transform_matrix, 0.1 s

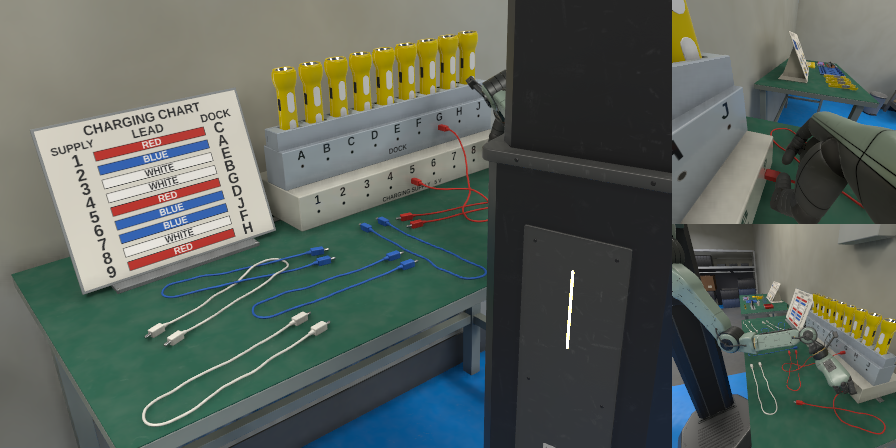R 593 513 54, 17 46 -87, 94 -33 0, 7, tips 21 37 129, 24 72 132, 8 54 76, -14 52 68. Base. Camera -892 -285 599, 67 62 -40, 66 -75 -7
matrix: 0.284 0.945 0.165 0.593 0.823 -0.328 0.464 0.513 0.492 0.004 -0.870 0.054; gripper: 0.007; thumb: 0.021 0.037 0.129; index: 0.024 0.072 0.132; middle: 0.008 0.054 0.076; ring: -0.014 0.052 0.068
base: 0.000 0.000 0.000

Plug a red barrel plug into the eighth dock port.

matrix: 0.154 0.984 0.086 0.588 0.861 -0.176 0.477 0.489 0.484 0.000 -0.875 0.085; gripper: 0.020; thumb: 0.022 0.028 0.129; index: 0.023 0.082 0.130; middle: 0.008 0.052 0.086; ring: -0.014 0.049 0.076
